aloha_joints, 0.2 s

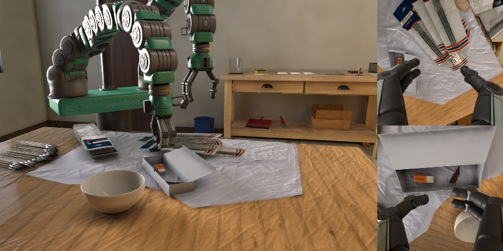R joints -30 23 16 7 -12 27 10, 784 -123 803, 0 0 -100, 99 -14 0, 40, tips 0 -29 130, 12 28 131, -12 28 131. L joints -31 12 18 17 -29 24 -72, 653 103 910, 0 0 -100, 1 100 0, 80, tips 0 50 146, 12 -48 146, -12 -48 147. Camera 1560 -514 1080, -82 51 -24, 53 85 -1
[-0.547, 0.209, 0.307, 0.302, -0.514, 0.418, -1.254, 0.64, 0.000, 0.050, 0.146, 0.012, -0.048, 0.146, -0.012, -0.048, 0.147, -0.521, 0.393, 0.278, 0.126, -0.205, 0.468, 0.177, 0.32, 0.000, -0.029, 0.130, 0.012, 0.028, 0.131, -0.012, 0.028, 0.131]

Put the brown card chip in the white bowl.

[-0.546, 0.209, 0.307, 0.302, -0.515, 0.418, -1.254, 0.64, 0.000, 0.049, 0.146, 0.012, -0.048, 0.146, -0.012, -0.048, 0.147, -0.520, 0.395, 0.277, 0.123, -0.200, 0.472, 0.174, 0.32, 0.000, -0.029, 0.130, 0.012, 0.029, 0.131, -0.012, 0.028, 0.131]
